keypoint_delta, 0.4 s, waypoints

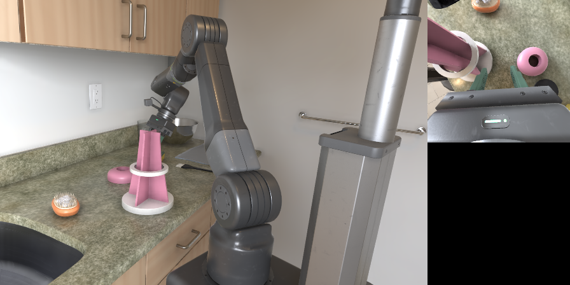R -213 325 1110, -39 86 -32, -64 -1 77, 52. Base. Camera 479, 2 25 97, 100 -8 0

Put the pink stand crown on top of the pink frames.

R378540511592533568577534571 B500500500
